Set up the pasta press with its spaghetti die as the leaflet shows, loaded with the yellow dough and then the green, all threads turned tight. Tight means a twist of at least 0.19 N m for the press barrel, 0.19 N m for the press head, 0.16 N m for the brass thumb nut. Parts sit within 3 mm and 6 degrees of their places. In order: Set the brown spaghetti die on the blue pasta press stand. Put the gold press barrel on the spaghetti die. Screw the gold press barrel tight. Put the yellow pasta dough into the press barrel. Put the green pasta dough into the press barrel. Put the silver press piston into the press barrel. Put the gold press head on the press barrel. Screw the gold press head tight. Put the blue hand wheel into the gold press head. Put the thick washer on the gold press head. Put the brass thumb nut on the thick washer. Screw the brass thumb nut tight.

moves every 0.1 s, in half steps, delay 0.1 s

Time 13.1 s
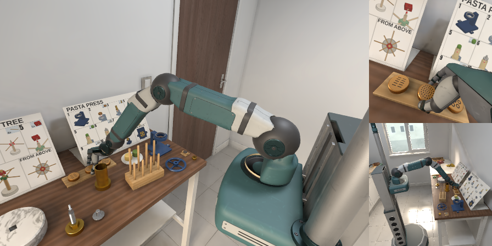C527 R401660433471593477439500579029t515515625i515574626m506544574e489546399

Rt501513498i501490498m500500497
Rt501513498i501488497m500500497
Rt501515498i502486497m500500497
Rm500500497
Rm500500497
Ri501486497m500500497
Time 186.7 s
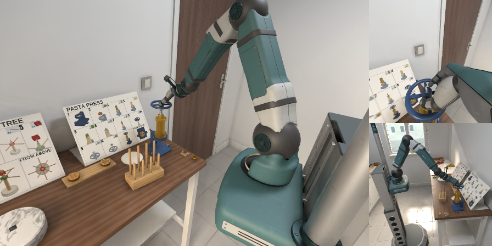C527 R478592487435575511517500599021t514521624i515572626m506543570e541490401

Rm500500502
hold
hold
R508480498
R519462494500504502500
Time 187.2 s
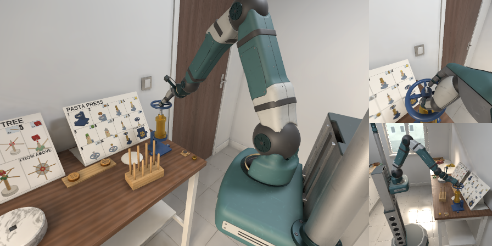C527 R478591487435575511517500599021t515521624i515573626m506543574e541490401

R551474483501508504500
R582504472503514503500
R591538474503516505500
R583564478501516506500
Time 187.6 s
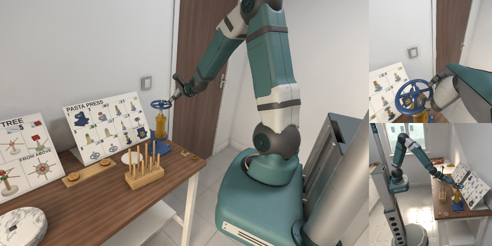C527 R490589483434573517524499597021t515521624i515573626m506543574e547486396

R570586485499516506500
R561598489499514504500
R553602490501512504500
R549602491500510502500
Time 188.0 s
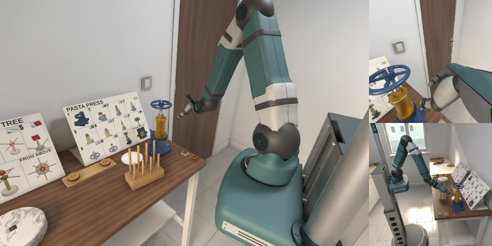C527 R504607480433570524534500594021t515521624i515573626m506543574e546490404

R547604492500510502500
R545606490500510502500
R543606493500510502500
R540604493501510504500
